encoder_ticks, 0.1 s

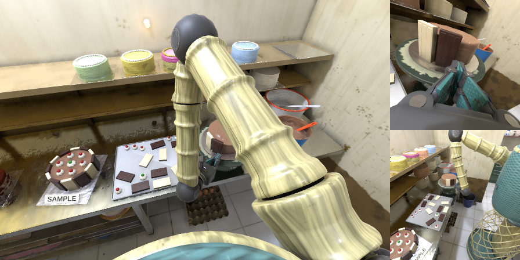R joints 114 -4 15 133 65 94 12, 552 -281 995, 56 -79 -26, -82 -58 0, 0. Torso joints 787. Base. Camera 129 -27 1640, 69 -24 -69, -32 -95 0
3343,2000,2218,3563,2792,3114,2186,0,787,0,0,2048

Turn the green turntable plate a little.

3336,2004,2230,3542,2811,3117,2171,0,787,0,0,2048
